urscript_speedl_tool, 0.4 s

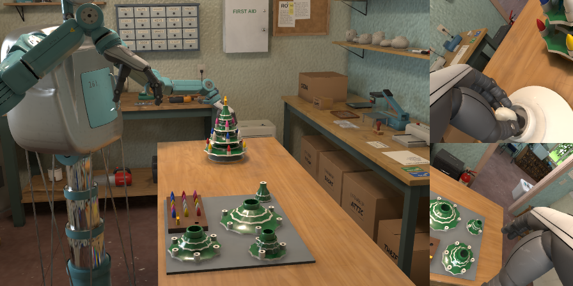R -202 207 1145, 0 100 0, 97 0 -26, 96, tips 15 -12 123, 21 106 124, 4 106 125. L 46 538 2132, 0 100 1, -96 -1 29, 20, tips 17 -28 124, 23 -62 124, 6 -64 124. Base. Camera 619, 0 28 96, 100 2 0

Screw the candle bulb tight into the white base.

speedl(in_tool([0.000, 0.000, 0.000, 0.00, 0.00, 0.00]), a=5) # right
rq_move(0) # right
set_thumb([0.000, 0.000, 0.000]) # right
set_index([0.000, 0.000, 0.000]) # right
set_middle([0.000, 0.000, 0.000]) # right
speedl(in_tool([-0.002, -0.001, 0.000, -0.02, 0.01, -1.63]), a=5) # left
rq_move(190) # left
set_thumb([-0.002, 0.000, 0.000]) # left
set_index([0.000, -0.005, 0.000]) # left
set_middle([0.000, -0.005, 0.000]) # left
set_base([0.000, 0.000, 0.000])
